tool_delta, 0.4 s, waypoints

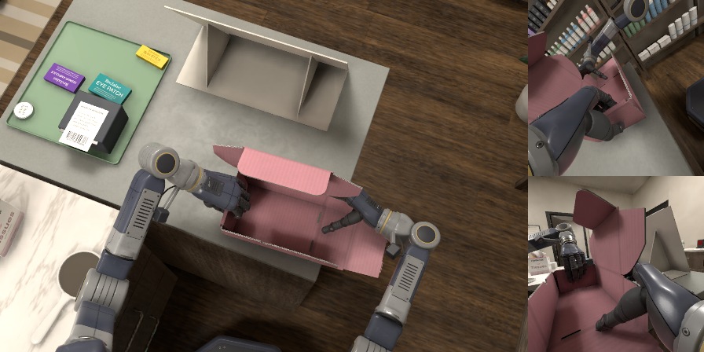R 140 1169 341, -86 51 2, -29 -53 79, 96, tips 20 -8 124, 23 101 125, 4 107 126, -13 107 122, -28 105 102. L -77 1165 332, 13 99 -3, -95 14 26, 15, tips 15 -35 124, 21 -65 125, 4 -66 125, -13 -66 121, -28 -64 110. Base. Camera 2096, 0 94 34, 100 0 0

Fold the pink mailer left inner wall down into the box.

R495497505499499498500t479496496i500499500m500500500r500499500l501499501 L499502497524500498485t504467484i499518494m500509497r501503499l501503499 B500500500
